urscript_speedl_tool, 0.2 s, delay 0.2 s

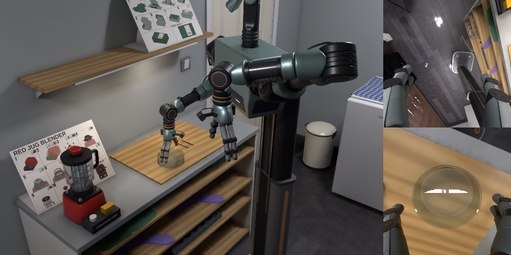R -128 1092 1820, 0 100 0, -32 0 -95, 126, tips 0 -89 137, 12 88 137, -12 88 138. L 84 652 1130, 0 100 0, -35 0 94, 126, tips 0 75 145, 12 -74 147, -12 -74 147. Base. Camera 1158, -1 46 89, 100 2 0

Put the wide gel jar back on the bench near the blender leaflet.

speedl(in_tool([0.000, -0.004, 0.021, 0.00, 0.00, 0.00]), a=5) # right
rq_move(0) # right
set_thumb([0.000, 0.000, 0.000]) # right
set_index([0.000, 0.000, 0.000]) # right
set_middle([0.000, 0.000, 0.000]) # right
speedl(in_tool([0.000, -0.002, 0.000, 0.00, 0.00, 0.00]), a=5) # left
rq_move(0) # left
set_thumb([0.000, 0.000, 0.000]) # left
set_index([0.000, 0.000, 0.000]) # left
set_middle([0.000, 0.000, 0.000]) # left
set_base([0.000, 0.000, 0.00])
